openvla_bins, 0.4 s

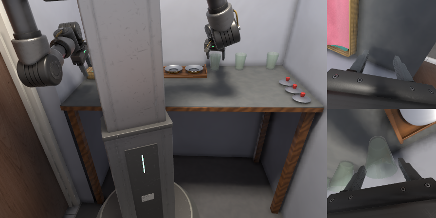R 313 -310 1308, 25 52 82, -90 -19 40, 80. L -375 -197 1082, 8 62 78, -7 78 -62, 61. Base. Camera 511, -5 -85 -52

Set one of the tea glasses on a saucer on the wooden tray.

128 128 129 126 128 128 176 128 128 128 128 128 128 141 128 128 128
